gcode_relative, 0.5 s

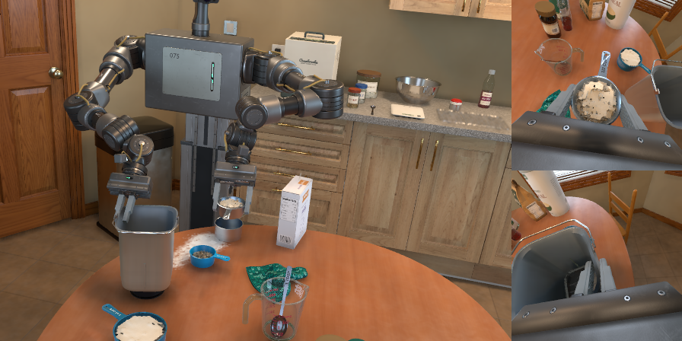R 738 31 205, 78 10 -62, 13 -99 0, 12. L 653 304 246, 69 11 -71, 15 -99 -1, 73. Camera 1870 606 868, -91 -18 -38, -23 97 8

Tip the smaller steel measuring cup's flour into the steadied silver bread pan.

T1 G91 G1 X-0.3 Y0.3 Z0.1 A0.0 B0.0 C0.0 S0.0
T2 G91 G1 X52.6 Y-83.4 Z27.1 A-0.2 B-0.1 C-20.9 S63.1
